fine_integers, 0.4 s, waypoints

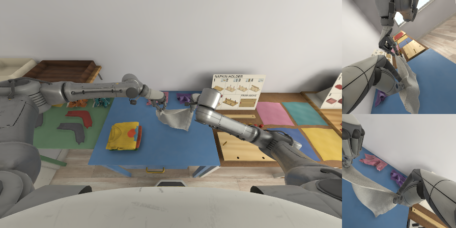R 558 -125 1032, -1 7 -100, 100 0 -1, 0, tips 17 41 136, 18 57 136, 7 48 68, -11 47 60. L 560 58 1033, 0 -14 -99, -8 99 -14, 0, tips 17 -42 134, 18 -59 135, 7 -48 68, -11 -47 60. Base. Head 0 54. Camera 129 0 1577, 58 0 -81, 0 -100 0
55813,-12536,103203,-21807,-21853,-700,0,1684,4121,13586,1765,5742,13608,677,4830,6788,-1064,4674,6031,55983,5782,103292,1320,-31273,2187,0,1720,-4220,13380,1829,-5938,13456,743,-4845,6751,-1075,-4685,6023,0,0,0,14,9432

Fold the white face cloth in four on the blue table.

53627,-12523,104133,-21801,-21858,-701,0,1991,6473,12707,2146,3593,12780,677,4832,6779,-1062,4681,6031,53206,5816,103882,1366,-30654,2044,0,1818,-5813,12781,2046,-4482,12861,737,-4802,6798,-1073,-4616,6057,-2,-6,-4,5,9432
